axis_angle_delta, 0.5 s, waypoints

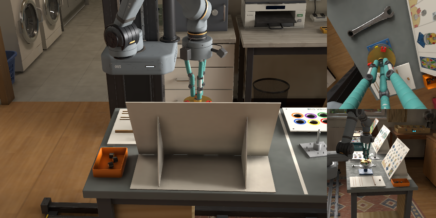R 392 300 941, 0 0 -100, 93 37 0, 18. Base. Camera 1819 334 1593, -89 -10 -45, -9 100 -4

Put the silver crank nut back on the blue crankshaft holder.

position: 0.0 0.0 -0.1; rotation: 0.00 0.01 -1.00 53.0; gripper: 2.8
base: 0.0 0.0 0.0
